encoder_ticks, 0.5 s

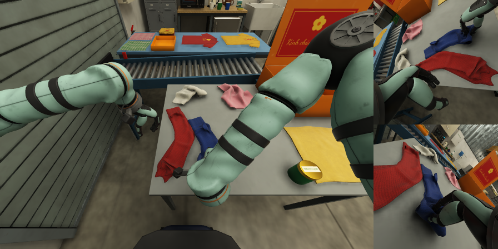R joints 127 29 -117 136 -150 101 -50, 397 -74 31, 8 -3 -100, 92 -38 8, 1, tips 12 33 105, 18 47 106, 0 47 105. L joints 87 65 -58 116 115 -97 56, 475 141 121, -24 24 -94, -66 67 34, 36, tips 13 -15 105, 18 -63 105, 4 -64 105. Torso joints 150. Base. Head 0 36. Camera 212 2 475, 64 0 -77, 0 -100 0
3498,2380,714,3591,338,3196,1476,1,12,33,105,18,47,106,0,47,105,3035,2783,1383,3374,3359,947,2681,36,13,-15,105,18,-63,105,4,-64,105,150,0,0,2048,2049,2453

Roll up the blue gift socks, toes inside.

3468,2572,783,3570,518,3006,1276,0,19,72,79,16,21,90,4,33,98,3034,2783,1383,3374,3359,947,2681,36,13,-15,104,18,-64,105,3,-64,105,150,0,0,2048,2049,2453
